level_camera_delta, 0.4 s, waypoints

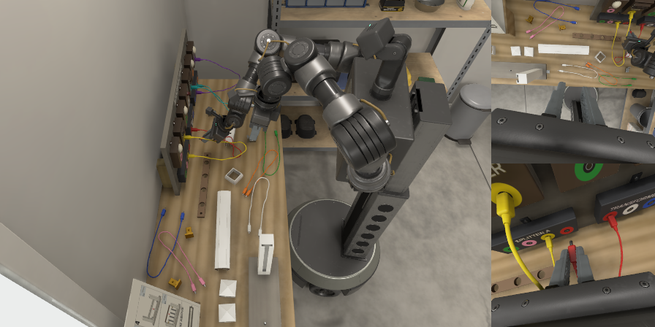R -177 1187 994, -66 75 8, 12 -1 99, 12. L 24 767 667, -20 98 4, 18 0 98, 26. Base. Camera 2101, 0 81 59, 100 0 0

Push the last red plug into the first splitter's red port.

R478552498499487500488 L500500500 B500500500
